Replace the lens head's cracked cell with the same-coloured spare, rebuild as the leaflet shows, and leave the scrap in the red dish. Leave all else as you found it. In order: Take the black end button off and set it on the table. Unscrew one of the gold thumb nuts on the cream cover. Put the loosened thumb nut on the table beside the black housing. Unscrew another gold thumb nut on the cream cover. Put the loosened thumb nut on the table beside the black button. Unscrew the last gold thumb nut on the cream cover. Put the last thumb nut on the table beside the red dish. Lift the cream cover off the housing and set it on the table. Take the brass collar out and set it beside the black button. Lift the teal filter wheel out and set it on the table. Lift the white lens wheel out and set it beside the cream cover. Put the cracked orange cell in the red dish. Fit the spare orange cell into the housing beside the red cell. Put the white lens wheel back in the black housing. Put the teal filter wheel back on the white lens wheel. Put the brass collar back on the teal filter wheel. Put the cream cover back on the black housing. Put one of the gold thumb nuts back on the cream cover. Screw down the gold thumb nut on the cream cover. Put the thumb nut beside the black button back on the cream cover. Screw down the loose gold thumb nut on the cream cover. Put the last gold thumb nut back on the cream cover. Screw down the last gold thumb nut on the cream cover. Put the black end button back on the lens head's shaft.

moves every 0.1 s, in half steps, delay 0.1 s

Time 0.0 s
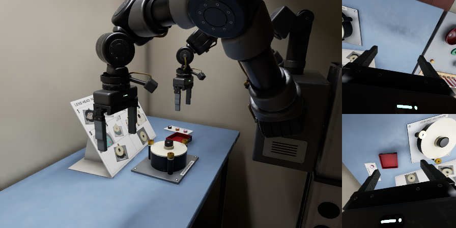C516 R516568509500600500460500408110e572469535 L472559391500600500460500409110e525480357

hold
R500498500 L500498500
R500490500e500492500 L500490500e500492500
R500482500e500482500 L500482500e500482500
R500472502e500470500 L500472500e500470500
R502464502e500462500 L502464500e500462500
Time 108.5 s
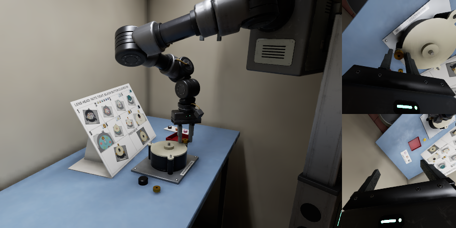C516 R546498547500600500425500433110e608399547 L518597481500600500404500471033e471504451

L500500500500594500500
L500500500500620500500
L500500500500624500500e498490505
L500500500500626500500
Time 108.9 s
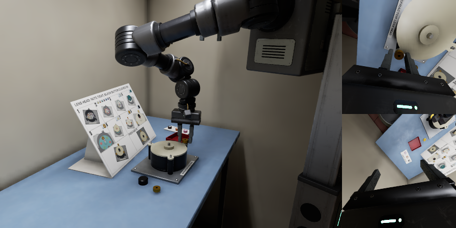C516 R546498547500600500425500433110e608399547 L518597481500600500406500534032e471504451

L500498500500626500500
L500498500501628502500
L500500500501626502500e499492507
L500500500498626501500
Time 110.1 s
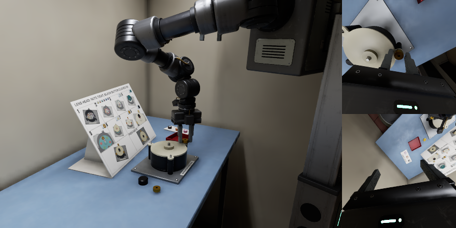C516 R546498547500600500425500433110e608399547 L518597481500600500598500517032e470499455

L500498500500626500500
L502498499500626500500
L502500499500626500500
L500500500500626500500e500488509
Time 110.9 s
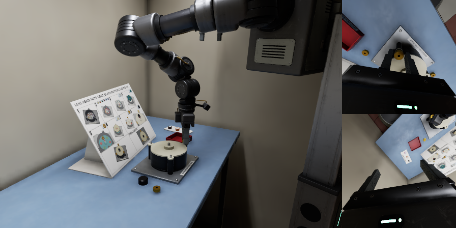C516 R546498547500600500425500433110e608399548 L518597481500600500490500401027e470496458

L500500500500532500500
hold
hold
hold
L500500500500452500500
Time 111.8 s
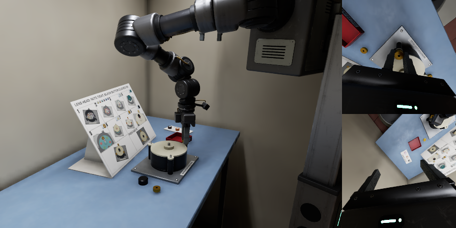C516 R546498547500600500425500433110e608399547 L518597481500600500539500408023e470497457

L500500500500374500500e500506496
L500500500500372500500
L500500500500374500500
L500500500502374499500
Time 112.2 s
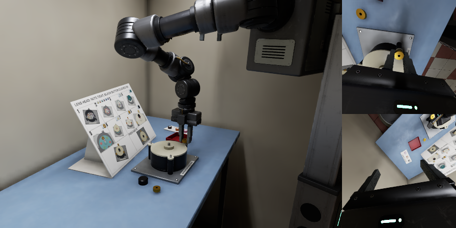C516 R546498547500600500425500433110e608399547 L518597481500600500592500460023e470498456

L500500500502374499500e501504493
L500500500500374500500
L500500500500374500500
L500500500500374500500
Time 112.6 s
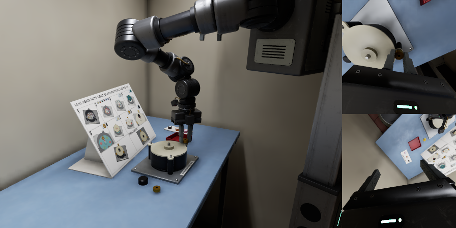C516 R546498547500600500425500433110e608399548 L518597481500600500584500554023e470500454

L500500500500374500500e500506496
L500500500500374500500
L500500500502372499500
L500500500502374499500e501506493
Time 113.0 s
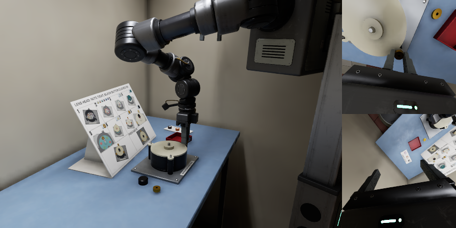C516 R546498547500600500425500433110e608399548 L518597481500600500523500597023e470501454

L500500500500374500500
L500500500500374500500
L500500500502374499500
L500500500502374499500e502504495
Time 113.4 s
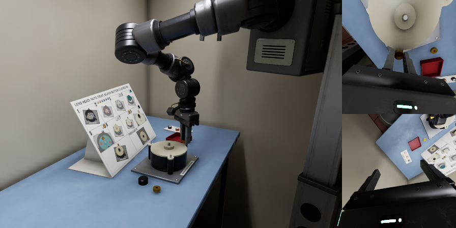C516 R546498547500600500425500433110e608399547 L518597481500600500440500580023e470502453

L500500500500374500500
L500500500500374500500
L500500500500382500500
L500500500500422500500
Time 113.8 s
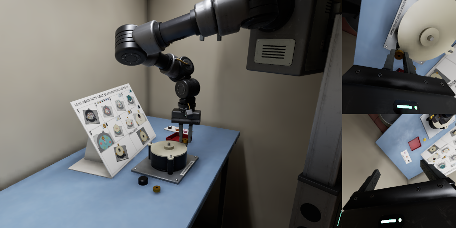C516 R546498547500600500425500433110e608399547 L518597481500600500400500505023e471503451

L500500500500468500510
L500500500500494500509
hold
hold
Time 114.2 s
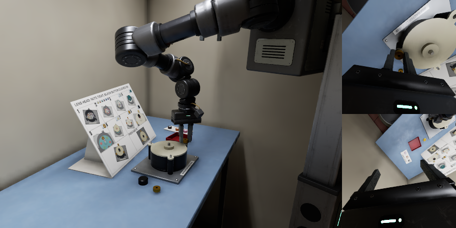C516 R546498547500600500425500433110e608399547 L518597481500600500404500471031e471504451

L502500499500508500500
L502500499500548500500e498492505
L502500499500594500500
L501498502500620500500
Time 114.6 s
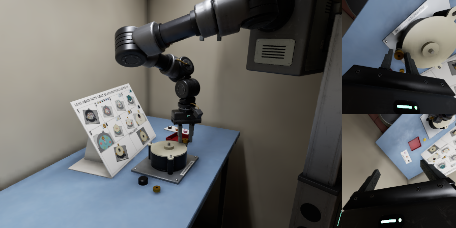C516 R546498547500600500425500433110e608399547 L518597481500600500402500482032e471504451

L500498500500626500500
L500500500500628500500e499490507
L500500500500626500500
L500500500501626502500
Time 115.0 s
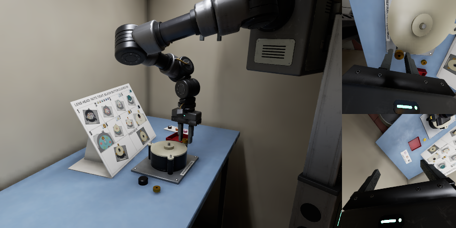C516 R546498547500600500425500433110e608399547 L518597481500600500422500562032e470502452

L500500500501626502500
L500500500500628500500e499490507
L500498500498628501500
L500498500500626500500
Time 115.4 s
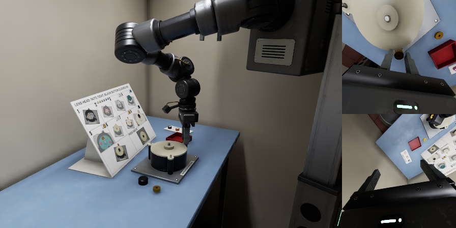C516 R546498547500600500425500433110e608399548 L518597481500600500509500600032e470500454

L500500500500626500500
L500500500500626500500
L500500500500626500500e501490511
L502500499500624500500
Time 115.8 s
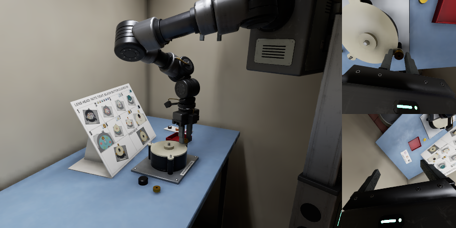C516 R546498547500600500425500433110e608399547 L518597481500600500576500565032e470500454

L500500500500626500500
L500500500500626500500
L500500500500626500500e500488509
L502500499500626500500
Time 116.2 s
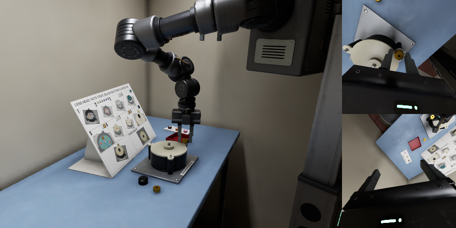C516 R546498547500600500425500433110e608399547 L518597481500600500599500484032e470498455

L500498500500628500500
L500498500500626500500
L500500500500624500500
L500500500500626500500e499490507
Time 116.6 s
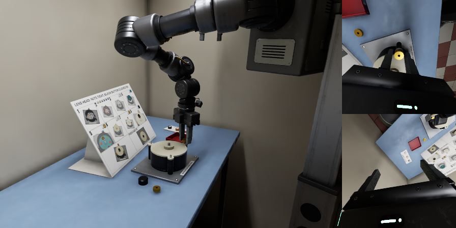C516 R546498547500600500425500433110e608399547 L518596481500600500551500414032e470496457

L500500500500616500468
L500500500500576500500
L503500501500534500500
hold
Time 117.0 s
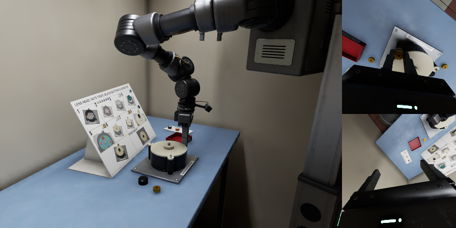C516 R546498547500600500425500433110e608399547 L518597481500600500479500402024e470495458

hold
hold
L502500499500450500500
L500500500500402500500
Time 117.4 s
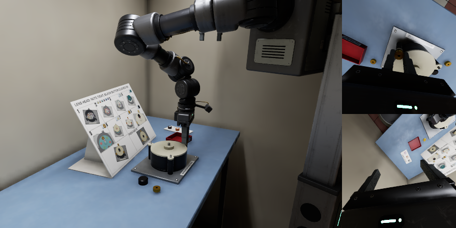C516 R546498547500600500425500433110e608399547 L518597481500600500475500403024e470495458

L500500500500374500500e499506494
L500500500502372499500
L500500500502374499500
L501500502500374500500e500508496
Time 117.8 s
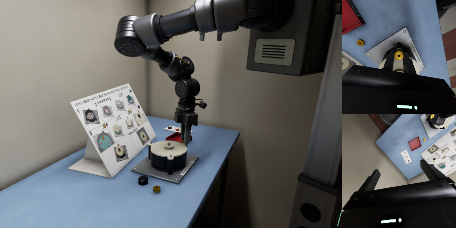C516 R546498547500600500425500433110e608399547 L518597481500600500548500412024e470497457

L501500502500374500500
L501500502500372500500e501506497
L501500502502374499500
L500500500502374499500
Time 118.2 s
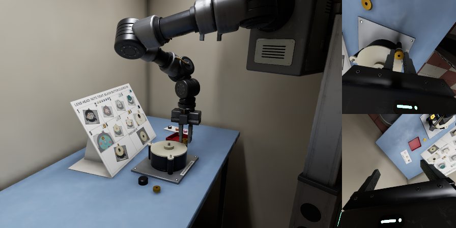C516 R546498547500600500425500433110e608399547 L518597481500600500598500481024e470498456

L500500500500376500500e498502496
L500500500500376500500
L500500500500374500500
L500500500500374500500
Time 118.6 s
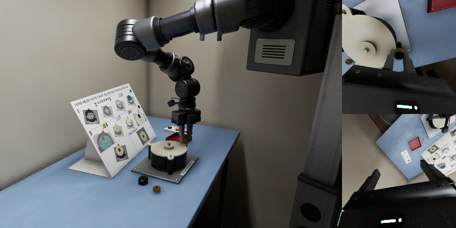C516 R546498547500600500425500433110e608399547 L518596481500600500577500563024e470499455

L500500500500374500500
L500500500502376499500e503504496
L500500500502374499500
L500500500500374500500
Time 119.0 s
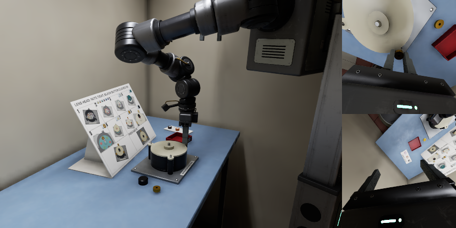C516 R546498547500600500425500433110e608399547 L518596481500600500491500600024e470501453

L500500500500372500500
L500500500502374499500e501506493
L500500500502372499500
L500500500500372500500
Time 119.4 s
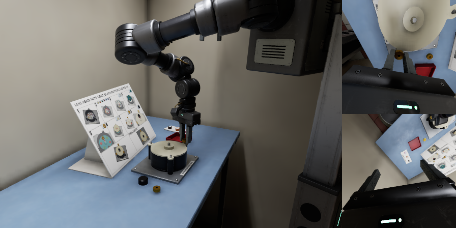C516 R546498547500600500425500433110e608399547 L518596481500600500424500565024e470502452

L500500500500374500500
L500498500500384500500e500502500
L500496500500422500500
L502492499
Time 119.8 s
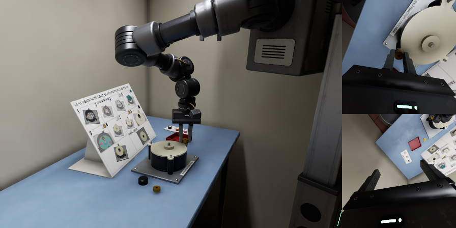C516 R546498547500600500425500433110e608399547 L518596481500600500403500477023e471503451

hold
hold
hold
L501482502500502500500
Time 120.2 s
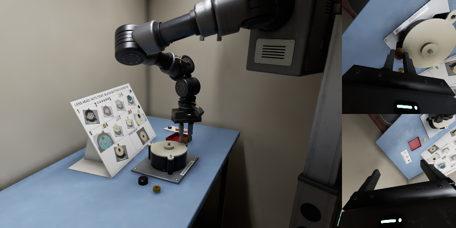C516 R546498547500600500425500433110e608399547 L518595481500600500404500471023e470503452

L503468505500510500500e494464519
L508474519500534500500e500460538
L515496533500564500500e511480549
L522524549500592500500e523510556
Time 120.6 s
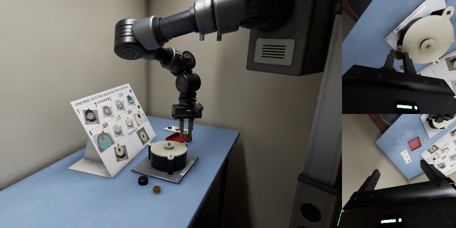C516 R546498547500600500425500433110e608399548 L519591482500600500402500480024e470498455

L524544557500608500500e530528556
L526556561500616500500e538542554
L526556561501618502500
L528556560501618502500
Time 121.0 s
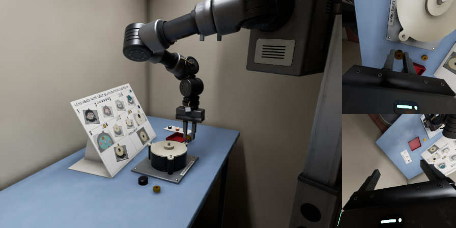C516 R546498547500600500425500433110e608399547 L523599493500600500412500548024e476502466

L524554557501612502500
L518552542500584500500
L513550527500556500500
L507540512502528499500
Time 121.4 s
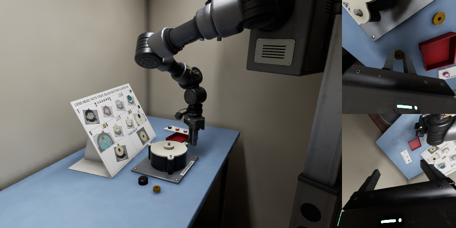C516 R546498547500600500425500433110e608399547 L529611504500600500472500596024e485510477

L500526504
L499514498
L499506498500500500511
hold
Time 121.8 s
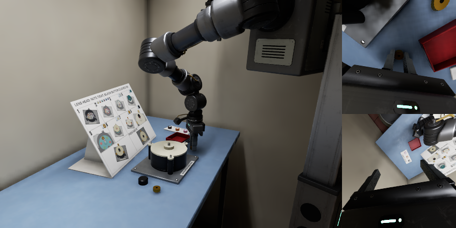C516 R546498547500600500425500433110e608399547 L529616505500600500479500598023e486512477

hold
hold
hold
hold
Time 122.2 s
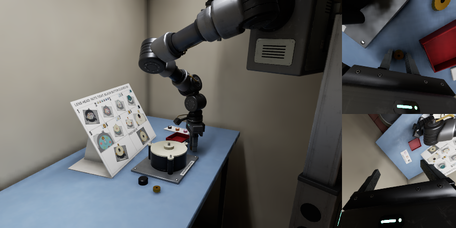C516 R546498547500600500425500433110e608399547 L529616505500600500480500598034e486512477

L500478500
L499454498e488466507
L493428490e476446502
L482412476e467434490
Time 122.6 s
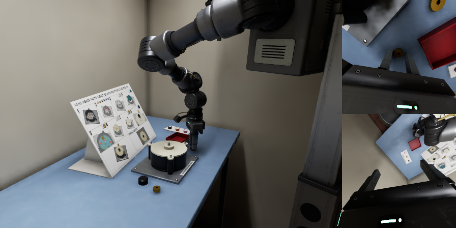C516 R546498547500600500425500433110e608399547 L529612505500600501480499598034e485509477

L464410451e451430460
L447420427500500500524
L431442401
L419462389
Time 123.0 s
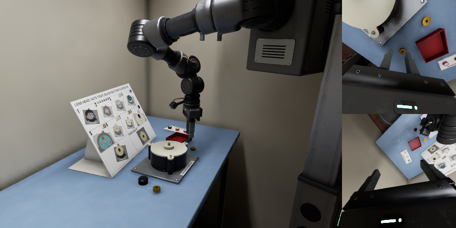C516 R546498547500600500425500433110e608399548 L522595497500600501480499598034e476496470

L419478389
L427482399e466472362
L447486424e480474395
L467492452
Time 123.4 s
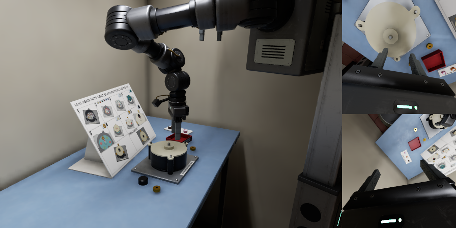C516 R546498547500600500425500433110e608399548 L507589476500600501480499598058e465489442

L483496477
hold
hold
hold
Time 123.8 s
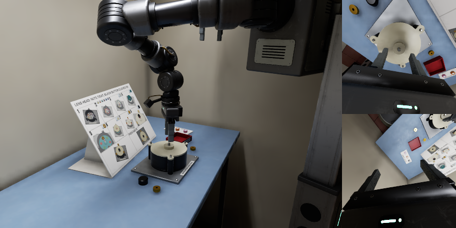C516 R546498547500600500425500433110e608399547 L502588469500600501480499598058e464487432

hold
hold
L500522500
L498542501
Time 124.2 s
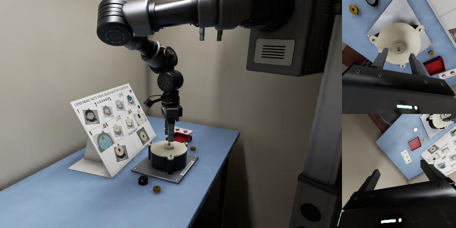C516 R546498547500600500425500433110e608399547 L502588469500600501480499598058e464487432

L497548499
L499540498
L502524499
hold
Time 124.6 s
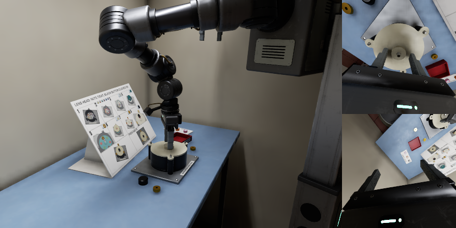C516 R546498547500600500425500433110e608399547 L502597469500600500480500598058e465494433

L500500500
L500500500500500500460
L500500500500500500460
L500500500500500500460
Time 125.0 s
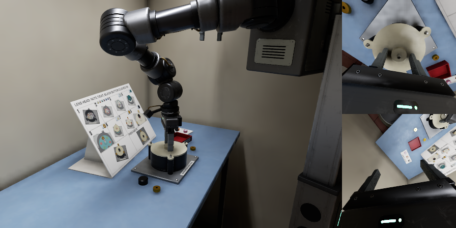C516 R546498547500600500425500433110e608399547 L502598469500600501480499598058e465494432

L500500500500500500460
L500500500500500500460
hold
hold
hold
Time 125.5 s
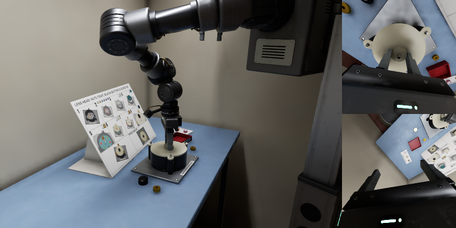C516 R546498547500600500425500433110e608399547 L502598469500600501480499598039e465494432

L500480500
L500462500
L498444496
L492440486
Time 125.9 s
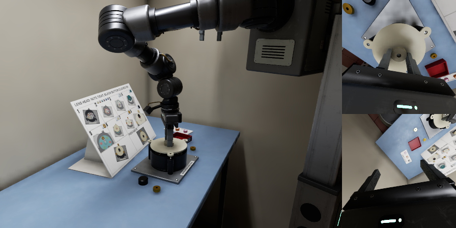C516 R546498547500600500425500433110e608399547 L502593469500600501480499598039e465492432

L478460464e495460453
L464490438e500476416
L447512410
L435520392
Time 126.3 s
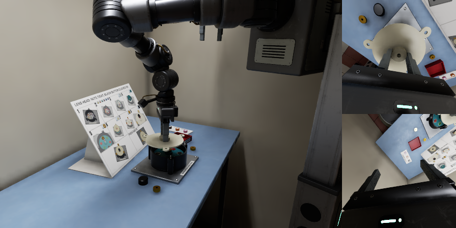C516 R546498547500600500425500433110e608399548 L497587460500600500480500598039e464485422

L431522385
L430522383
L428522384
L430522383
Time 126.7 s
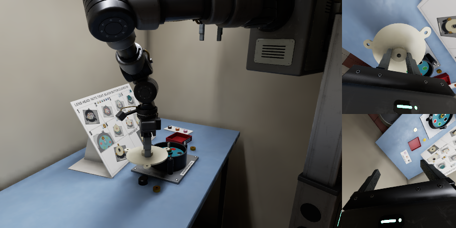C516 R546498547500600500425500433110e608399548 L481592434500600501480499598039e472483387

L431526385
L432534387
L443554408
L456570431
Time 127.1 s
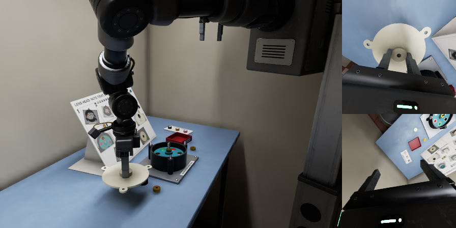C516 R546498547500600500425500433110e608399548 L469598415500600501480499598039e479482375

L476574463
L489568483
L498550496
L501532497
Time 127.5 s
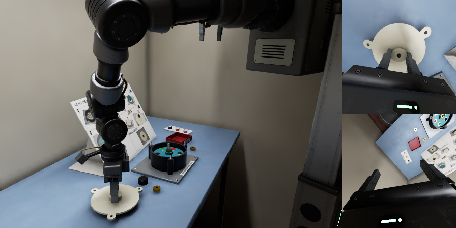C516 R546498547500600500425500433110e608399548 L464612407500600501480499598039e477487379

L502514499
L503504501500500500512
hold
hold
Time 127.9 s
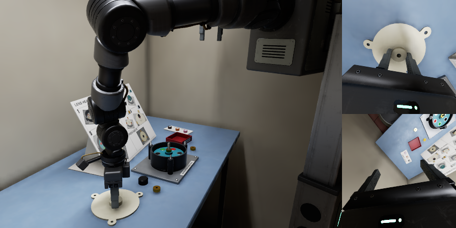C516 R546498547500600500425500433110e608399548 L464615407500600501480499598040e476489382

hold
hold
hold
L500480500
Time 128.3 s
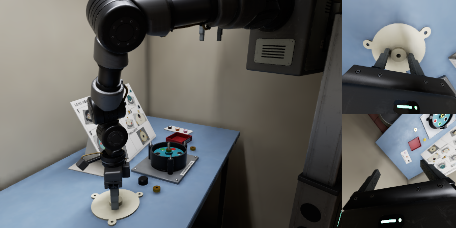C516 R546498547500600500425500433110e608399548 L464615407500600501480499598051e476489382

L502462504
L514454522
L529456546500500500487
L547458579
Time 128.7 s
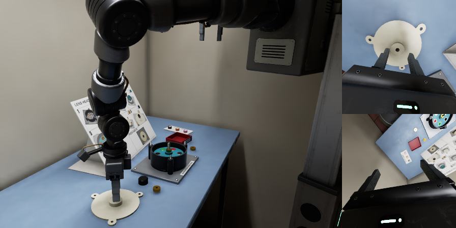C516 R546498547500600500425500433110e608399548 L466609410500600501480499598051e477486379

L561462599
L568466613
L572466616
L572466616
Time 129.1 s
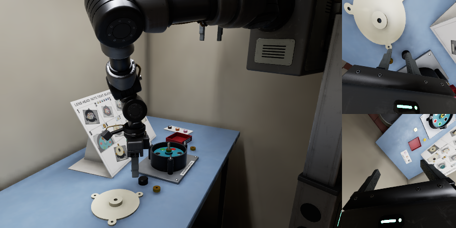C516 R546498547500600500425500433110e608399548 L478601430500600501480499598038e474486384

L572464616
L572464616
L570466612e470512637
L561470601e478504635
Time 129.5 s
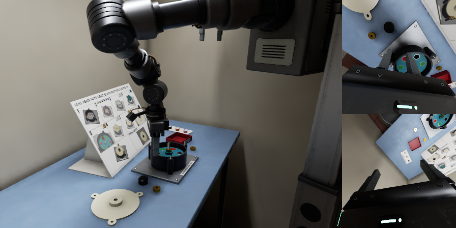C516 R546498547500600500425500433110e608399547 L492594453500600501480499598038e467490404

L552476583
L538486557
L523498533
L511502512
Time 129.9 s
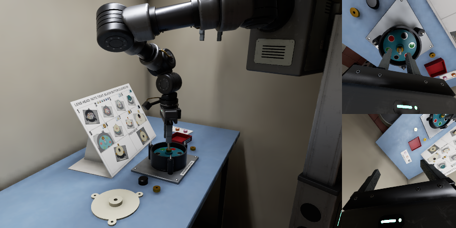C516 R546498547500600500425500433110e608399547 L501590468500600500480499598038e464491427

L504502503
L500500500500500500500
hold
hold
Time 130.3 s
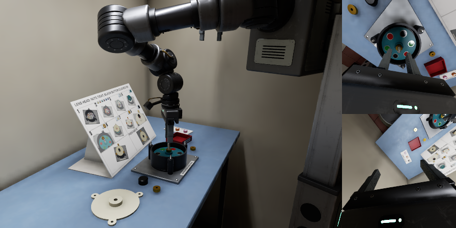C516 R546498547500600500425500433110e608399547 L502590469500600500480500598038e465492430

L500514500
L500528500
L499542498
L499546498
